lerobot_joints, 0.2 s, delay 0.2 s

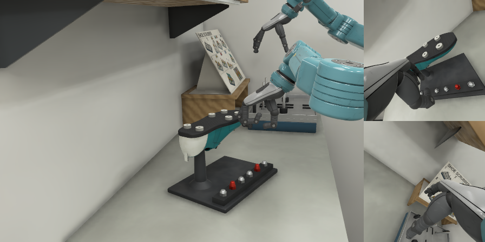R joints 118 41 -72 99 78 -98 55, 532 -196 353, 0 0 -100, 100 0 0, 96, tips 15 -12 123, 21 106 124, 4 106 125. L joints 109 63 -89 135 63 -91 85, 451 252 176, 0 0 -100, -97 -24 0, 15, tips 17 -25 106, 17 -67 108, 6 -44 74. Torso joints 273. Base. Camera 197 1125 470, 47 -84 -28, -88 -48 -5
{"right_j1.pos": 118.4, "right_j2.pos": 41.5, "right_j3.pos": -71.9, "right_j4.pos": 99.1, "right_j5.pos": 78.1, "right_j6.pos": -98.2, "right_j7.pos": 54.7, "right_grip.pos": 100, "right_thumb_x.pos": 15.0, "right_thumb_y.pos": -12.0, "right_thumb_z.pos": 123.1, "right_index_x.pos": 21.2, "right_index_y.pos": 105.6, "right_index_z.pos": 124.3, "right_middle_x.pos": 4.0, "right_middle_y.pos": 106.3, "right_middle_z.pos": 125.3, "left_j1.pos": 108.7, "left_j2.pos": 63.2, "left_j3.pos": -89.3, "left_j4.pos": 135.2, "left_j5.pos": 62.8, "left_j6.pos": -90.5, "left_j7.pos": 84.9, "left_grip.pos": 16, "left_thumb_x.pos": 17.1, "left_thumb_y.pos": -25.4, "left_thumb_z.pos": 106.2, "left_index_x.pos": 17.3, "left_index_y.pos": -67.2, "left_index_z.pos": 107.5, "left_middle_x.pos": 6.1, "left_middle_y.pos": -43.7, "left_middle_z.pos": 73.9, "t1.pos": 273.1, "forward.pos": 0.0, "left.pos": 0.0, "turn_left.pos": 0.0}

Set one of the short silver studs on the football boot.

{"right_j1.pos": 118.3, "right_j2.pos": 41.5, "right_j3.pos": -71.9, "right_j4.pos": 99.0, "right_j5.pos": 78.0, "right_j6.pos": -98.1, "right_j7.pos": 54.7, "right_grip.pos": 100, "right_thumb_x.pos": 15.0, "right_thumb_y.pos": -12.0, "right_thumb_z.pos": 123.1, "right_index_x.pos": 21.2, "right_index_y.pos": 105.6, "right_index_z.pos": 124.3, "right_middle_x.pos": 4.0, "right_middle_y.pos": 106.3, "right_middle_z.pos": 125.3, "left_j1.pos": 100.7, "left_j2.pos": 60.1, "left_j3.pos": -96.1, "left_j4.pos": 133.4, "left_j5.pos": 50.6, "left_j6.pos": -87.8, "left_j7.pos": 93.4, "left_grip.pos": 15, "left_thumb_x.pos": 17.2, "left_thumb_y.pos": -25.8, "left_thumb_z.pos": 106.9, "left_index_x.pos": 17.7, "left_index_y.pos": -67.8, "left_index_z.pos": 107.2, "left_middle_x.pos": 6.1, "left_middle_y.pos": -43.6, "left_middle_z.pos": 74.7, "t1.pos": 273.5, "forward.pos": -0.2, "left.pos": 0.2, "turn_left.pos": 0.0}
